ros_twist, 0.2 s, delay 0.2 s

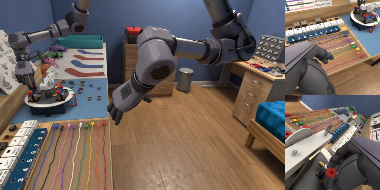R 349 -422 141, -9 8 -99, 31 95 5, 18, tips 14 30 124, 22 63 125, 5 63 125, -11 40 65, -27 38 59. L 180 211 269, -53 -26 -81, -77 55 32, 96, tips 15 12 123, 26 -105 124, 5 -106 125, -16 -106 122, -40 -102 103. Base. Camera 493 598 568, -60 -65 -46, -75 66 5

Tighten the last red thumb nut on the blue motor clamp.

right_twist: {linear: {x: 0.000, y: 0.004, z: -0.002}, angular: {x: -0.20, y: 0.07, z: -1.81}}
right_gripper: {position: 0.002}
right_thumb: {thumb_x: 0.000, thumb_y: 0.000, thumb_z: 0.000}
right_index: {index_x: 0.000, index_y: 0.000, index_z: 0.000}
right_middle: {middle_x: 0.000, middle_y: 0.000, middle_z: 0.000}
right_ring: {ring_x: 0.000, ring_y: 0.000, ring_z: -0.006}
right_little: {little_x: 0.000, little_y: 0.000, little_z: 0.000}
left_twist: {linear: {x: 0.000, y: 0.000, z: 0.000}, angular: {x: 0.00, y: 0.00, z: 0.00}}
left_gripper: {position: 0.096}
left_thumb: {thumb_x: 0.000, thumb_y: 0.000, thumb_z: 0.000}
left_index: {index_x: 0.000, index_y: 0.000, index_z: 0.000}
left_middle: {middle_x: 0.000, middle_y: 0.000, middle_z: 0.000}
left_ring: {ring_x: 0.000, ring_y: 0.000, ring_z: 0.000}
left_little: {little_x: 0.000, little_y: 0.000, little_z: 0.000}
cmd_vel: {linear: {x: 0.000, y: 0.000}, angular: {z: 0.00}}
